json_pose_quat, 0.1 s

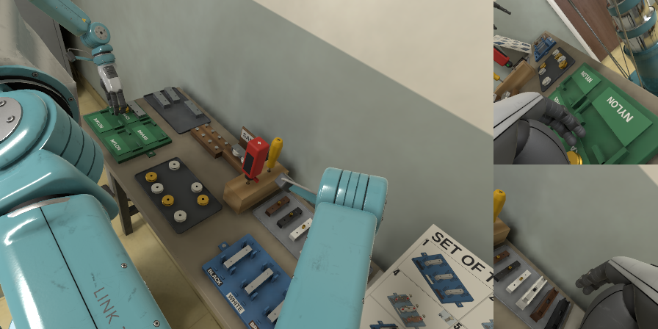R 405 -441 264, 0 0 -100, 100 0 0, 96, tips 15 -12 123, 21 106 124, 4 106 125. L 360 357 40, 0 0 -100, -1 100 0, 39, tips 15 -20 125, 25 -74 126, 7 -74 125. Base. Camera 42 -502 706, 56 44 -71, 73 -66 17
{"right": {"position": [0.405, -0.441, 0.264], "rotation": [0.001, 0.707, 0.707, 0.000], "gripper": 0.096, "thumb": [0.015, -0.012, 0.123], "index": [0.021, 0.106, 0.124], "middle": [0.004, 0.106, 0.125]}, "left": {"position": [0.360, 0.357, 0.040], "rotation": [0.002, 0.004, -1.000, 0.002], "gripper": 0.039, "thumb": [0.015, -0.020, 0.125], "index": [0.025, -0.074, 0.126], "middle": [0.007, -0.074, 0.125]}, "base": [0.000, 0.000, 0.000]}

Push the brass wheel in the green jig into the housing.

{"left": {"position": [0.355, 0.372, 0.040], "rotation": [0.003, 0.004, -1.000, 0.002], "gripper": 0.040, "index": [0.024, -0.074, 0.126], "middle": [0.007, -0.075, 0.125]}}
